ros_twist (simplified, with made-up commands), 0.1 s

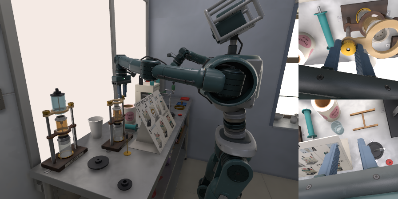R 421 -327 362, 57 0 -82, 1 -100 1, 35. L 600 28 278, -1 0 -100, 33 94 0, 27. Base. Camera 113 872 508, 34 -91 -26, -94 -35 0

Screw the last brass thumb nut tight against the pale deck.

right_twist: {linear: {x: 0.000, y: 0.000, z: 0.000}, angular: {x: 0.00, y: 0.00, z: 0.00}}
right_gripper: {position: 0.035}
left_twist: {linear: {x: 0.000, y: 0.000, z: 0.000}, angular: {x: 0.00, y: 0.01, z: -0.02}}
left_gripper: {position: 0.038}
cmd_vel: {linear: {x: 0.000, y: 0.000}, angular: {z: 0.00}}
